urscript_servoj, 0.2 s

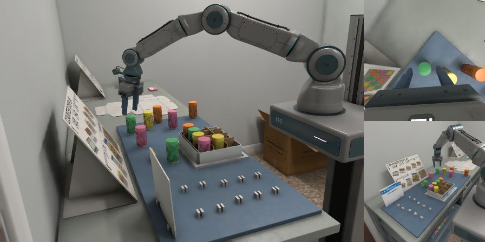R joints 35 61 -2 56 1 52 10, 644 -429 120, 14 -14 -98, -72 -69 -1, 62. Torso joints 613. Camera 827 777 467, -30 -90 -32, -94 34 -5
servoj([0.6054, 1.0660, -0.0426, 0.9742, 0.0105, 0.9013, 0.1826])
rq_move(111)
set_torso([0.613])

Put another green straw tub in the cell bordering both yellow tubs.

servoj([0.6029, 1.0680, -0.0446, 0.9831, 0.0093, 0.8854, 0.1856])
